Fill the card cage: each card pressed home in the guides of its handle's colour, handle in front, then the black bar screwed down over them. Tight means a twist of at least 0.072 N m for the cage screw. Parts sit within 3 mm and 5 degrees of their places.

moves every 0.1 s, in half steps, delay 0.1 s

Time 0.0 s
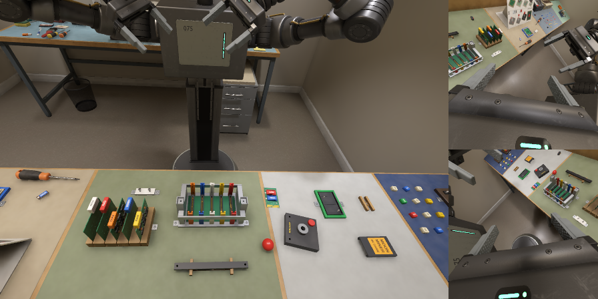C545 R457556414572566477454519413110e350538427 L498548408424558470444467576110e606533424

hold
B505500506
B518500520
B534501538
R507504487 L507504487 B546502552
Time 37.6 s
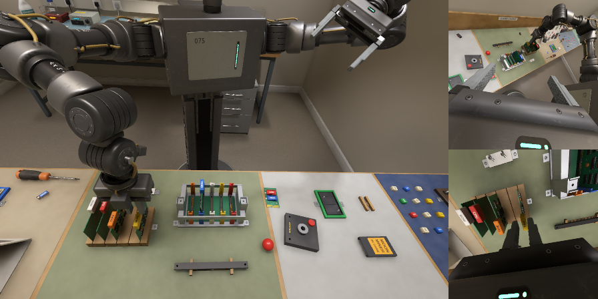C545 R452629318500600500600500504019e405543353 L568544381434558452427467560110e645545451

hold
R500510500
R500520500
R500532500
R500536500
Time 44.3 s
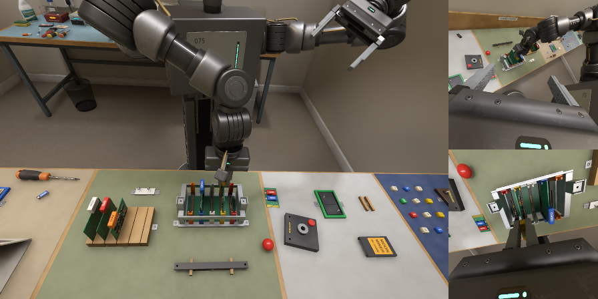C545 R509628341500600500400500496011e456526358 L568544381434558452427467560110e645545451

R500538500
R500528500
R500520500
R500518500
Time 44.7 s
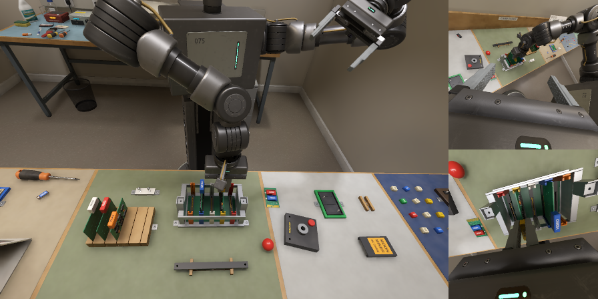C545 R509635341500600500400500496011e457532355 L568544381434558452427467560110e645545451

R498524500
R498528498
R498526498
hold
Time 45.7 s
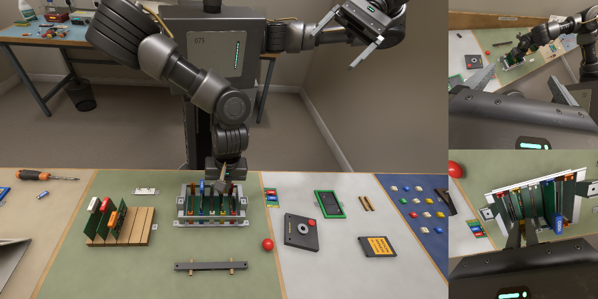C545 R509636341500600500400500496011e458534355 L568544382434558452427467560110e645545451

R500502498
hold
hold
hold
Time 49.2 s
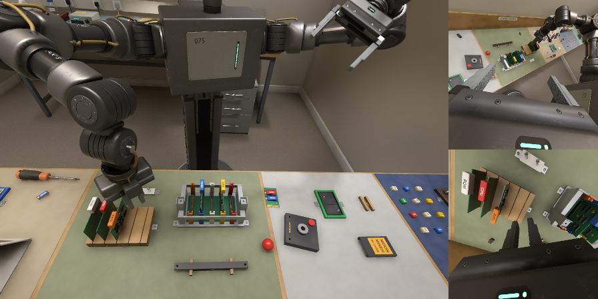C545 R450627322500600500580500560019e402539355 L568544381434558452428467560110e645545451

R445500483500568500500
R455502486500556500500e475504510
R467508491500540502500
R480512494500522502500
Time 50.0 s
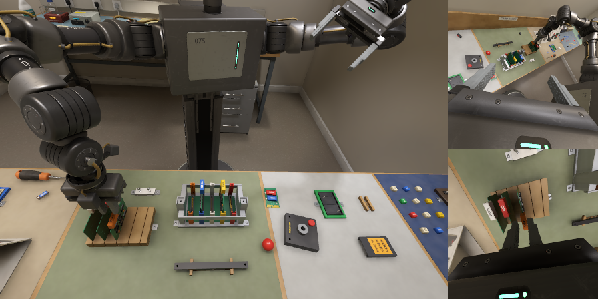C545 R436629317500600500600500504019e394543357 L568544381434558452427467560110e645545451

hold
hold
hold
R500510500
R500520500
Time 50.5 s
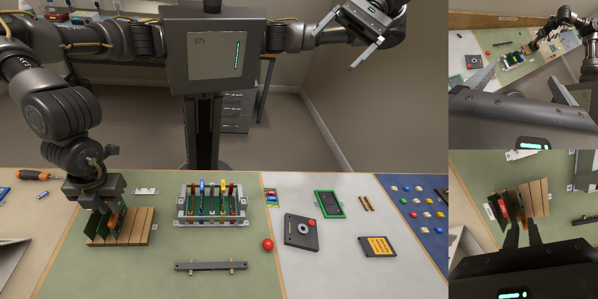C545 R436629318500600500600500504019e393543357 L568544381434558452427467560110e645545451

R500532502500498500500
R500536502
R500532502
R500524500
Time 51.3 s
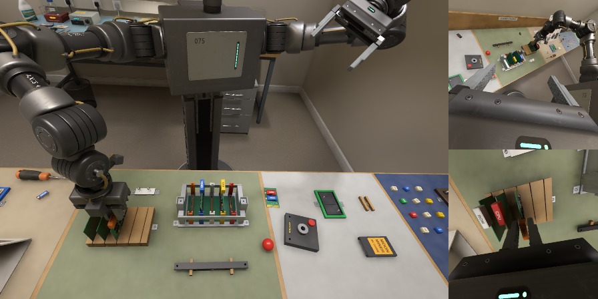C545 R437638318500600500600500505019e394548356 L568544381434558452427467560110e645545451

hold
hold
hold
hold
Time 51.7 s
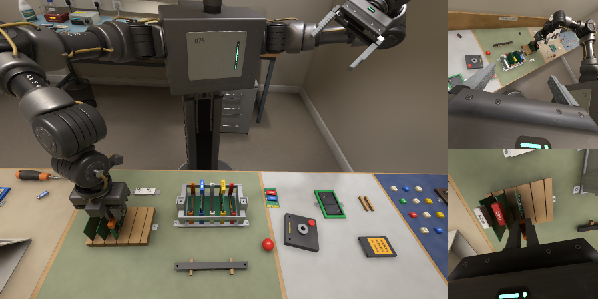C545 R436638318499600500600501505011e394548356 L568544381434558452427467560110e645545451

hold
R500486502
R500468502
R502444500
R502426500e501454512
R502406500e506430519
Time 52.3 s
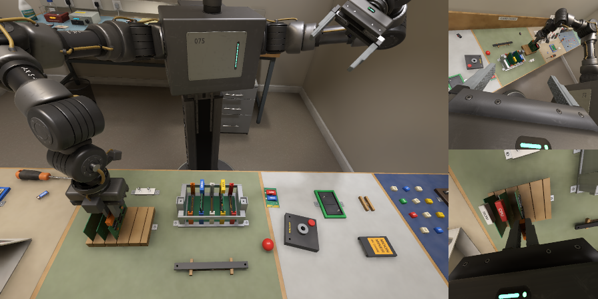C545 R436632318500600500600500505011e393545357 L568544381434558453427467560110e645545451

R502398502500496500500e512422523
R512406505500478500500e518422524
R521428512500458500500e525436518
R531460515500442500500e525458508
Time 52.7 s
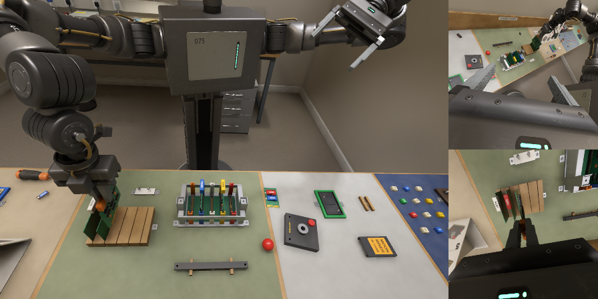C545 R437613318500600500599500511011e395530361 L568544381434558452427467560110e645545451

R537488515500432500500e524478502
R539500517502428500500
R541502518500426500500
R541498518500426500500
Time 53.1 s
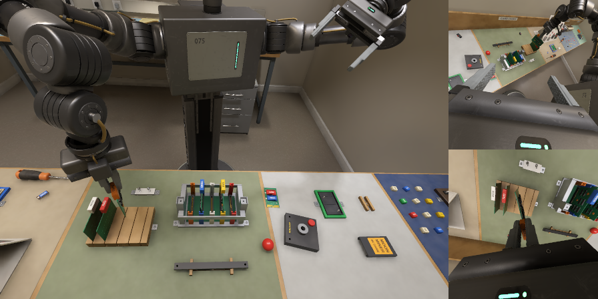C545 R444608322500600500584500554011e400524362 L568544381434558452427467560110e645545451

R540500520500426500500
R541498518500428500500
R539500517500428500500
R539500517500426500500
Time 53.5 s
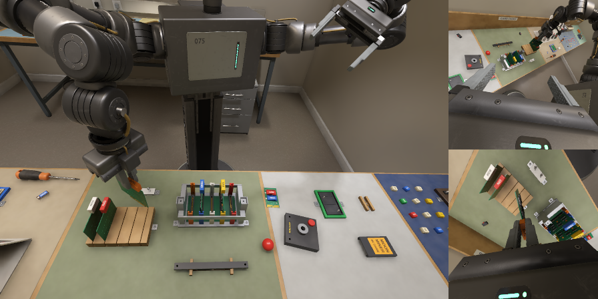C545 R453608325500600500546500589011e405522361 L568544381434558452427467560110e645545451

R540500520500426500500
R540498520500426500500
R541498518500428498500
R541500518500426498500e532484501
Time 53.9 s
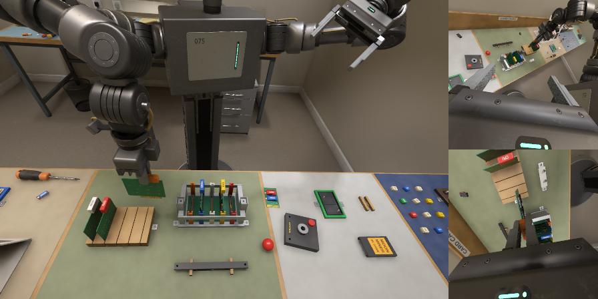C545 R461608329499600500495500600011e411520361 L568544381434558452427467560110e645545451

R539500517500426500500e532486501
R539498517500426500500e529500494
R540500520500426500500e525506492
R539500517500426500500e528498496
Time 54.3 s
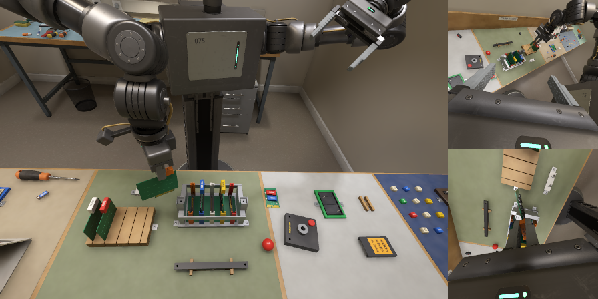C545 R469608333500600500446500584011e417518360 L568544381434558452427467560110e645545451

R539500517500426500500e534490501
R539500517500428500500e534488503
R540500520500426500500e536488503
R539502517500428500500e536490503
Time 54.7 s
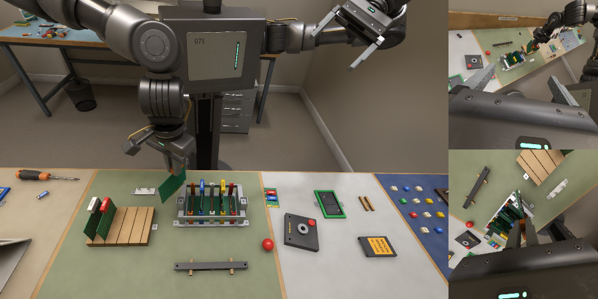C545 R477608336500600500411500546011e423517360 L568544381434558453427467560110e645545451

R537510517500430498500e534494501
R527534512500450498500
R515556507500472500500
R506556503500490500500
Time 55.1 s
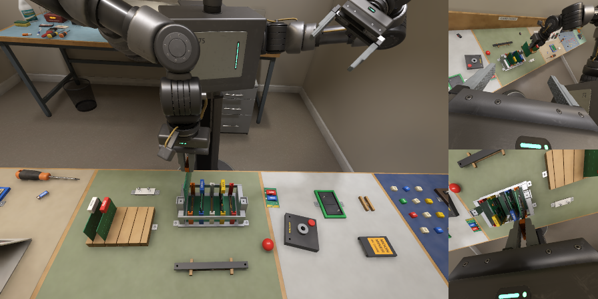C545 R484611340500600500400500501011e430516360 L568544381434558452428467560110e645545451

R500538500
R498518500
R498506502500500500500
hold
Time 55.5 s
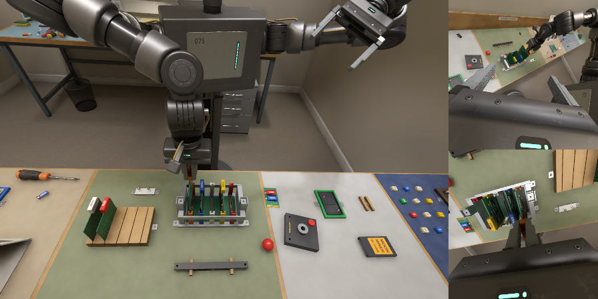C545 R485620340500600500400500496011e432522357 L568544381434558453427467560110e645545451

hold
hold
R500512500
R500524502
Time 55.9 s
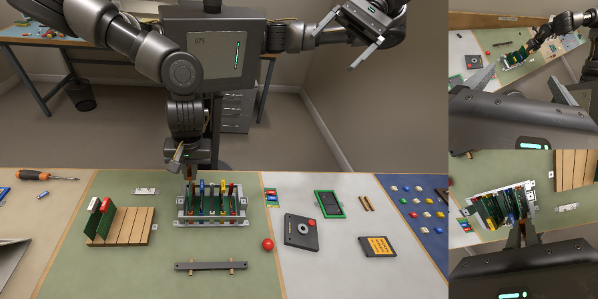C545 R485620340500600500400500496011e432522357 L568544381434558452427467560110e645545451

R500536502
R500542500
R500548500
R500546500e500546480
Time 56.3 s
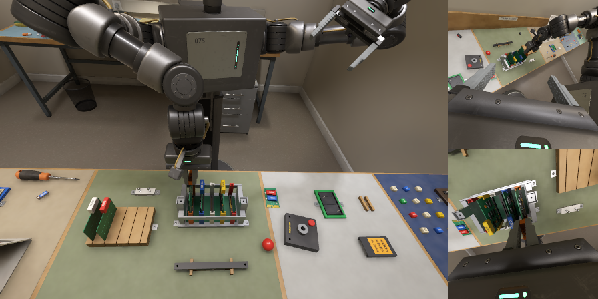C545 R485626340500600500400500496011e433526354 L568544381434558452427467560110e645545451

R500536500e498544482
R500528500e499526490
R500522500e503514494
R500520500
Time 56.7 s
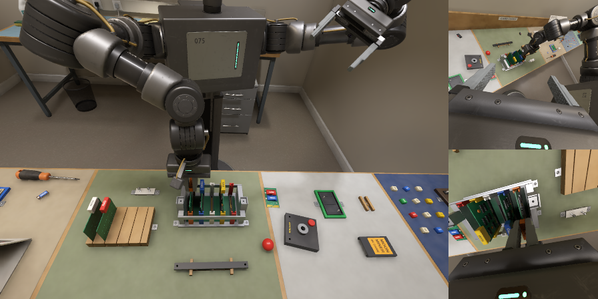C545 R485635340500600500400500496011e433534351 L568544381434558452427467560110e645545451

R500524498
R498528498
hold
hold
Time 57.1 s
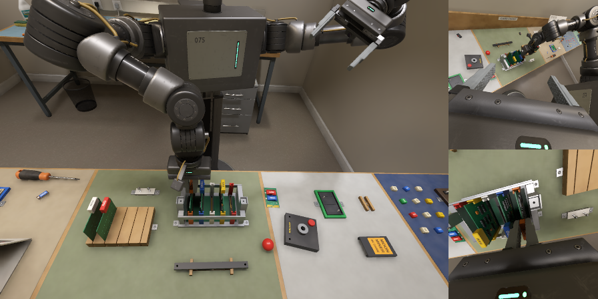C545 R485636340500600500400500496011e433535351 L568544382434558452427467560110e645545451

R500512500
R500504500500500500510
R500502500500500500508
hold
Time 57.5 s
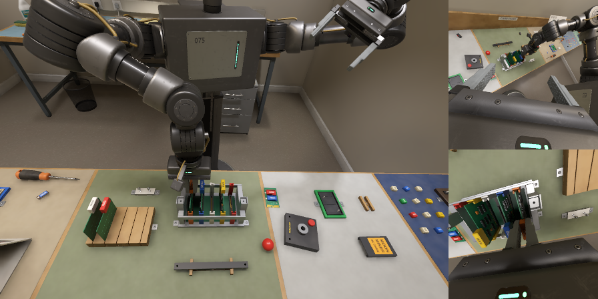C545 R485636340500600500400500496016e433535351 L568544382434558452427467560110e645545451

hold
hold
hold
hold
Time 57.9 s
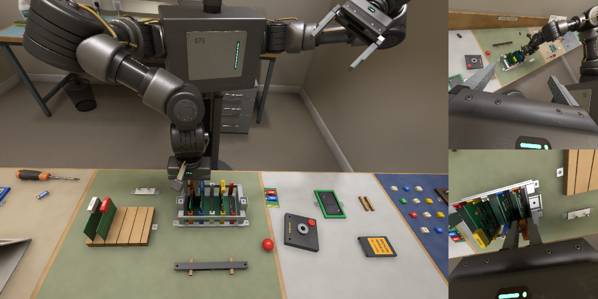C545 R485636340500600500400500496019e433535351 L568544382434558452428467560110e645545451

hold
R500486500
R498472500
R484458497496500500500
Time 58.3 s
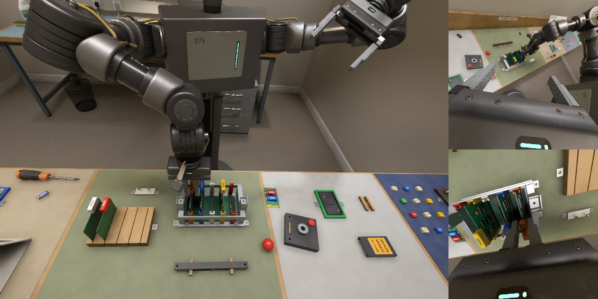C545 R485636340500600500400500496019e433534351 L568544381434558453427467560110e645545451

R465454489492498499500
R434468478486498499500
R406490470480500500500
R392504469476502500500e397514511
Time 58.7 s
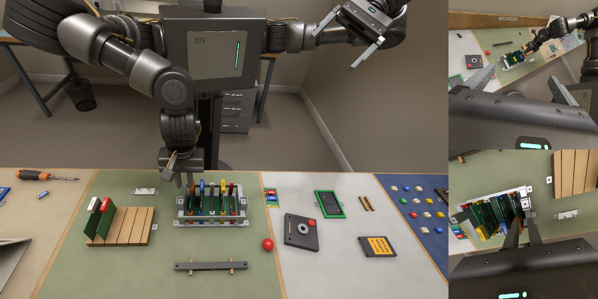C545 R476627337501600492400500496019e420529354 L569544382434558452428466560110e645545451

R390504466474500500500e392526515
R392506467474500500500e384542518
R392504467474500500500
R392502467476500500500
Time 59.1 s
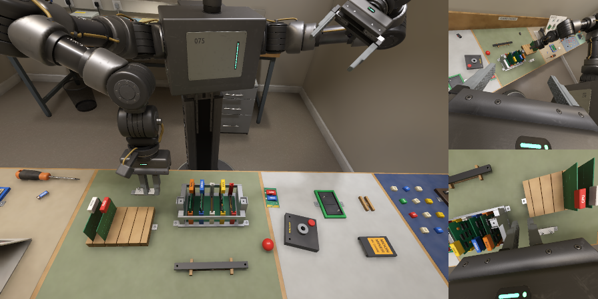C545 R457628331501597477400500496019e403533356 L568544381434558453428467560110e645545451

R396502467476500500500
R408502472478500500500
R424502477482500500500e420542541
R447500483488500499500e441536533
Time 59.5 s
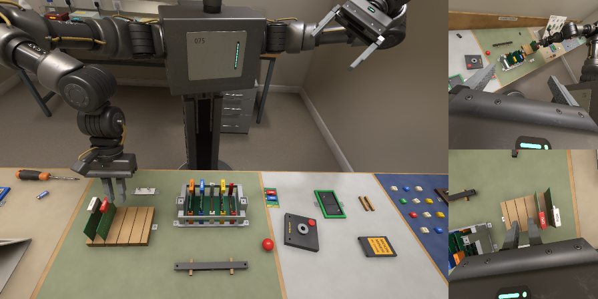C545 R436629324502592461400500496019e381541365 L568544381434558452428467560110e645545451

R465502489492500499500
R482500494
R494500499498500502500
hold
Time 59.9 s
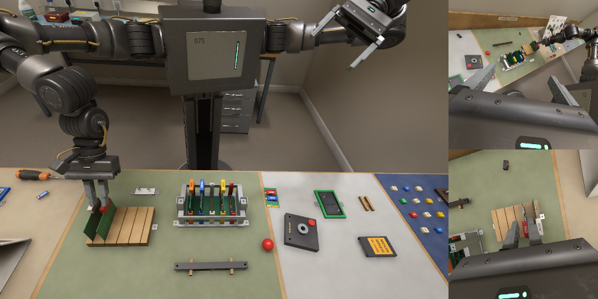C545 R427629322502589455400500495019e372546370 L568544381434558452427467560110e645545451

hold
hold
hold
R500510500
R502520500
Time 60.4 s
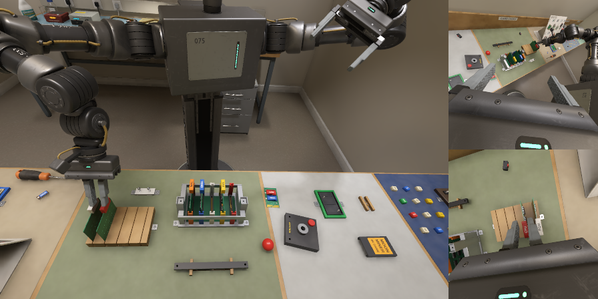C545 R427629322502589455400500495019e372546370 L568544381434558452427467560110e645545451

R502532500
R500538500
R500534502
R500522500
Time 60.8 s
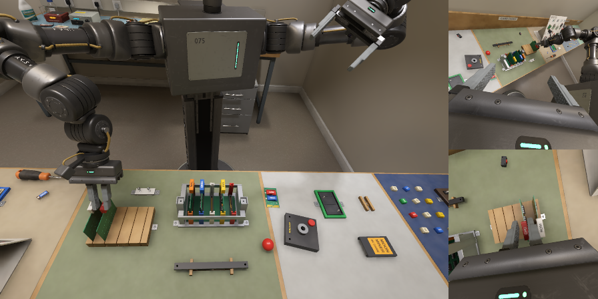C545 R428635322501589455400499495019e373549369 L568544381434558452427467560110e645545451

R500512500
hold
hold
R500498500500500500481
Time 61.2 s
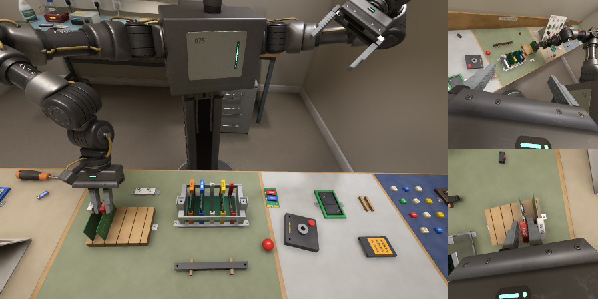C545 R428638322502589455400500496019e373551368 L568544381434558452427467560110e645545451

hold
hold
hold
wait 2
R500486502
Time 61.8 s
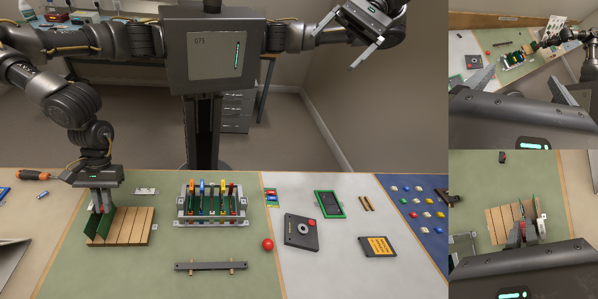C545 R428638322502589455400500496011e373551368 L568544381434558452427467560110e645545451

R500468502
R500444500
R500424500
R500404500
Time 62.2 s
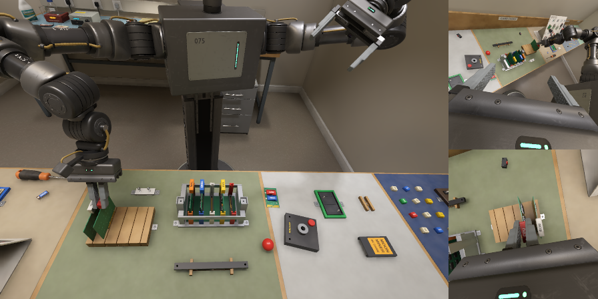C545 R428630322502589455400500495011e372548369 L568544381434558453427467560110e645545451

R506396503
R532410507e526436502
R563432512500500500500e555424487
R589464518e583432469
